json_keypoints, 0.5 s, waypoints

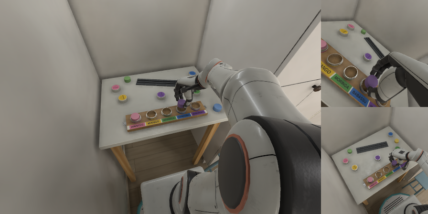R 487 -110 90, 0 2 -100, 99 12 0, 39, tips 21 36 176, 34 97 178, 9 97 178, -14 60 80, -31 60 72. Camera 16 136 622, 65 -17 -74, -25 -97 0
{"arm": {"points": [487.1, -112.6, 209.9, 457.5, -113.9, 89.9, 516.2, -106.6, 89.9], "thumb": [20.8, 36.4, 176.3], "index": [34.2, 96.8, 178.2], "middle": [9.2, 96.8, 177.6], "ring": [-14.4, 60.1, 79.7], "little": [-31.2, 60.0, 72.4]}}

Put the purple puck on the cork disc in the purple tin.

{"arm": {"points": [486.6, -194.4, 201.4, 463.8, -194.3, 81.5, 508.2, -192.3, 81.3], "thumb": [22.3, 43.3, 175.0], "index": [32.8, 92.1, 177.1], "middle": [9.2, 93.8, 176.6], "ring": [-14.7, 60.5, 79.3], "little": [-30.2, 59.0, 73.0]}}
